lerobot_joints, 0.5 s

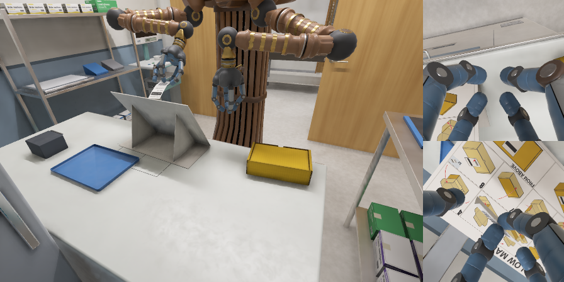R joints 30 92 -101 144 41 -98 20, 559 -32 278, 69 5 -72, -6 100 0, 100, tips 0 -60 179, 18 3 181, 0 60 179, 4 1 171. L joints 73 76 -95 136 76 -96 18, 477 294 180, 0 0 -100, -71 71 0, 31, tips 0 25 179, 25 0 179, 0 -25 179, -25 0 179. Torso joints 372. Base. Camera 1219 805 549, -66 -55 -52, -62 78 -4
{"right_j1.pos": 30.4, "right_j2.pos": 91.7, "right_j3.pos": -100.9, "right_j4.pos": 144.0, "right_j5.pos": 40.8, "right_j6.pos": -98.1, "right_j7.pos": 20.2, "right_grip.pos": 51, "right_thumb_x.pos": 0.0, "right_thumb_y.pos": -59.6, "right_thumb_z.pos": 178.8, "right_index_x.pos": 17.6, "right_index_y.pos": 3.5, "right_index_z.pos": 181.1, "right_middle_x.pos": 0.2, "right_middle_y.pos": 59.6, "right_middle_z.pos": 179.1, "right_ring_x.pos": 3.8, "right_ring_y.pos": 0.7, "right_ring_z.pos": 170.8, "left_j1.pos": 72.9, "left_j2.pos": 76.0, "left_j3.pos": -95.3, "left_j4.pos": 135.7, "left_j5.pos": 76.3, "left_j6.pos": -96.3, "left_j7.pos": 17.7, "left_grip.pos": 16, "left_thumb_x.pos": 0.0, "left_thumb_y.pos": 25.2, "left_thumb_z.pos": 178.5, "left_index_x.pos": 25.2, "left_index_y.pos": -0.1, "left_index_z.pos": 179.1, "left_middle_x.pos": 0.0, "left_middle_y.pos": -25.2, "left_middle_z.pos": 178.5, "left_ring_x.pos": -25.1, "left_ring_y.pos": 0.1, "left_ring_z.pos": 179.1, "t1.pos": 372.2, "forward.pos": 0.0, "left.pos": 0.0, "turn_left.pos": 0.0}

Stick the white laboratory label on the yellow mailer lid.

{"right_j1.pos": 30.3, "right_j2.pos": 91.7, "right_j3.pos": -100.9, "right_j4.pos": 144.1, "right_j5.pos": 40.8, "right_j6.pos": -98.3, "right_j7.pos": 20.2, "right_grip.pos": 51, "right_thumb_x.pos": 0.0, "right_thumb_y.pos": -59.0, "right_thumb_z.pos": 178.7, "right_index_x.pos": 14.3, "right_index_y.pos": 3.7, "right_index_z.pos": 179.5, "right_middle_x.pos": 0.2, "right_middle_y.pos": 59.7, "right_middle_z.pos": 179.0, "right_ring_x.pos": 5.2, "right_ring_y.pos": 0.6, "right_ring_z.pos": 170.0, "left_j1.pos": 73.0, "left_j2.pos": 76.1, "left_j3.pos": -95.2, "left_j4.pos": 135.8, "left_j5.pos": 76.3, "left_j6.pos": -96.3, "left_j7.pos": 17.7, "left_grip.pos": 16, "left_thumb_x.pos": 0.0, "left_thumb_y.pos": 25.7, "left_thumb_z.pos": 178.6, "left_index_x.pos": 25.1, "left_index_y.pos": -0.1, "left_index_z.pos": 179.1, "left_middle_x.pos": 0.0, "left_middle_y.pos": -25.8, "left_middle_z.pos": 178.5, "left_ring_x.pos": -25.5, "left_ring_y.pos": 0.1, "left_ring_z.pos": 179.1, "t1.pos": 372.2, "forward.pos": -9.0, "left.pos": 77.3, "turn_left.pos": 3.1}
